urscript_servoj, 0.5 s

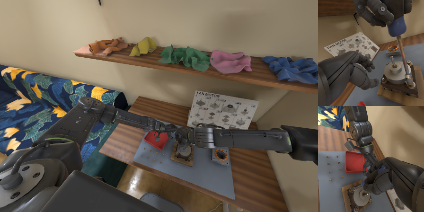R joints 87 30 -111 124 43 -55 74, 401 11 243, -9 1 -100, 78 62 -6, 19, tips 13 22 104, 20 53 105, 5 56 105, -8 36 46, -18 35 43. L joints 69 39 -114 92 47 5 41, 478 36 138, -3 -45 -89, -64 70 -33, 26, tips 12 -20 104, 20 -59 106, 5 -58 105, -8 -34 55, -18 -33 50. Torso joints 841. Base. Camera 129 27 754, 66 23 -71, 33 -94 0
servoj([1.5266, 0.5196, -1.9419, 2.1557, 0.7451, -0.9628, 1.2891]) # right
rq_move(193) # right
set_thumb([0.013, 0.022, 0.104]) # right
set_index([0.020, 0.053, 0.105]) # right
set_middle([0.005, 0.056, 0.105]) # right
set_ring([-0.008, 0.036, 0.046]) # right
set_little([-0.018, 0.035, 0.043]) # right
servoj([1.1957, 0.6863, -1.9881, 1.6035, 0.8148, 0.0883, 0.7241]) # left
rq_move(173) # left
set_thumb([0.012, -0.020, 0.104]) # left
set_index([0.020, -0.059, 0.106]) # left
set_middle([0.005, -0.058, 0.105]) # left
set_ring([-0.008, -0.034, 0.055]) # left
set_little([-0.018, -0.033, 0.050]) # left
set_torso([0.841])
set_base([0.000, 0.000, 0.0000])

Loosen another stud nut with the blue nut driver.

servoj([1.6179, 0.4983, -2.0192, 1.8809, 1.8015, -0.6103, -0.4330]) # right
rq_move(240) # right
set_thumb([0.013, 0.032, 0.102]) # right
set_index([0.020, 0.051, 0.105]) # right
set_middle([0.005, 0.050, 0.103]) # right
set_ring([-0.009, 0.035, 0.047]) # right
servoj([1.1963, 0.6827, -1.9904, 1.5988, 0.8150, 0.0901, 0.7261]) # left
set_index([0.020, -0.059, 0.105]) # left
set_middle([0.005, -0.059, 0.105]) # left
set_ring([-0.008, -0.034, 0.056]) # left
set_little([-0.018, -0.033, 0.049]) # left
set_base([0.000, 0.000, 0.0003])
